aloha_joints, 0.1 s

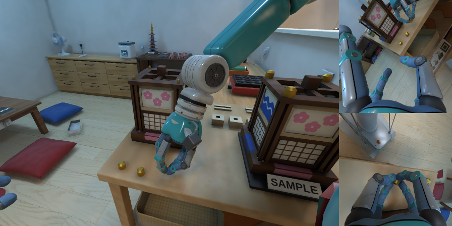R joints 71 68 -106 123 75 -30 66, 321 -206 39, 0 43 -90, 100 6 2, 10, tips 0 -6 122, 10 0 118, 0 18 121, -16 0 120. L joints 66 51 -101 107 -120 -11 -84, 403 37 105, 17 -91 -37, -98 -19 0, 28, tips 0 21 123, 95 0 110, 0 -21 123, -92 0 112. Torso joints 473. Base. Head -41 30. Camera 145 -59 311, 66 -57 -50, -65 -76 0
[1.157, 0.889, -1.759, 1.868, -2.100, -0.198, -1.471, 0.22, 0.000, 0.021, 0.123, 0.095, 0.000, 0.110, 0.000, -0.021, 0.123, -0.092, 0.000, 0.112, 1.231, 1.181, -1.853, 2.146, 1.309, -0.527, 1.155, 0.08, 0.000, -0.006, 0.122, 0.010, 0.000, 0.118, 0.000, 0.018, 0.121, -0.016, 0.000, 0.120, 0.473, 0.000, 0.000, 0.000, -0.711, 0.522]

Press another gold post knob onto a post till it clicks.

[1.157, 0.889, -1.759, 1.868, -2.100, -0.197, -1.471, 0.22, 0.000, 0.021, 0.123, 0.097, 0.000, 0.108, 0.000, -0.021, 0.123, -0.095, 0.000, 0.109, 1.230, 1.180, -1.852, 2.145, 1.310, -0.528, 1.155, 0.00, 0.001, 0.000, 0.118, 0.009, 0.000, 0.118, 0.003, 0.007, 0.117, -0.012, -0.002, 0.118, 0.473, 0.000, 0.000, 0.000, -0.710, 0.522]
